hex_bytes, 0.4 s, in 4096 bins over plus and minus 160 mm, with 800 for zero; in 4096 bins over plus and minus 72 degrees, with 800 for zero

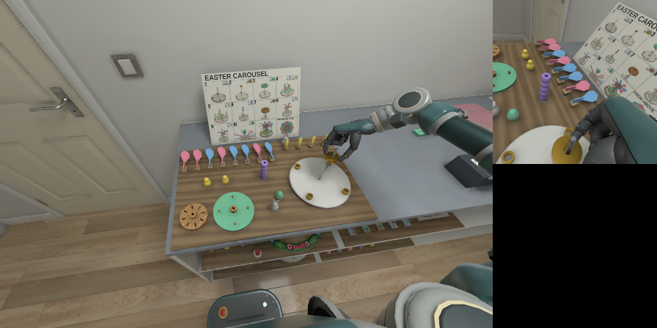R 282 447 394, -22 93 -29, -79 0 62, 21, tips 16 21 124, 15 69 125, 6 45 63, -10 43 56, -22 41 51. Base. Camera 618, 0 79 62, 100 0 0

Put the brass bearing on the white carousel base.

6CC801AFA8017F8801F33800800800800800800800800800800800800800800800800800800
